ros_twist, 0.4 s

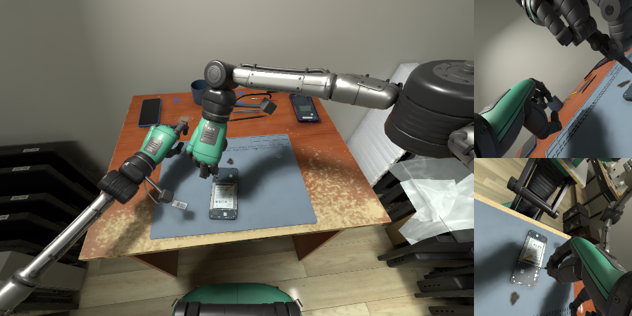R 432 59 841, 13 8 -99, -95 29 -10, 0, tips 12 38 124, 21 48 122, 4 55 123, -9 33 67, -19 34 62. L 550 158 824, 73 -26 -63, -52 38 -76, 10, tips 17 -29 107, 18 -65 108, 6 -43 74, -10 -40 66, -21 -40 60. Base. Head 0 44. Camera 148 0 1257, 60 0 -80, 0 -100 0

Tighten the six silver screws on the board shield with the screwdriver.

right_twist: {linear: {x: 0.000, y: -0.003, z: -0.002}, angular: {x: 0.00, y: 0.00, z: -0.13}}
right_gripper: {position: 0.000}
right_thumb: {thumb_x: 0.000, thumb_y: 0.000, thumb_z: 0.000}
right_index: {index_x: 0.000, index_y: 0.000, index_z: 0.000}
right_middle: {middle_x: 0.000, middle_y: 0.000, middle_z: 0.000}
right_ring: {ring_x: 0.000, ring_y: 0.000, ring_z: 0.000}
right_little: {little_x: 0.000, little_y: 0.000, little_z: 0.000}
left_twist: {linear: {x: 0.000, y: 0.000, z: 0.000}, angular: {x: 0.00, y: 0.00, z: 0.00}}
left_gripper: {position: 0.010}
left_thumb: {thumb_x: 0.000, thumb_y: 0.000, thumb_z: 0.000}
left_index: {index_x: 0.000, index_y: 0.000, index_z: 0.000}
left_middle: {middle_x: 0.000, middle_y: 0.000, middle_z: 0.000}
left_ring: {ring_x: 0.000, ring_y: 0.000, ring_z: 0.000}
left_little: {little_x: 0.000, little_y: 0.000, little_z: 0.000}
cmd_vel: {linear: {x: 0.000, y: 0.000}, angular: {z: 0.000}}
head: {pan: 0.00, tilt: 0.00}
